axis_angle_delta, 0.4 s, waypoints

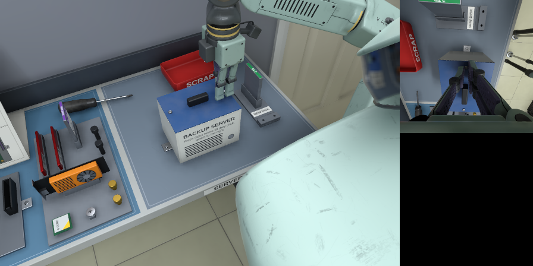R 575 -2 133, 0 0 -100, -100 -5 0, 8. Camera 104 249 611, 60 -24 -77, -42 -91 -4

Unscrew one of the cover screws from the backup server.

position: -0.5 -0.3 0.1; rotation: 0.00 0.00 1.00 58.2; gripper: 0.0
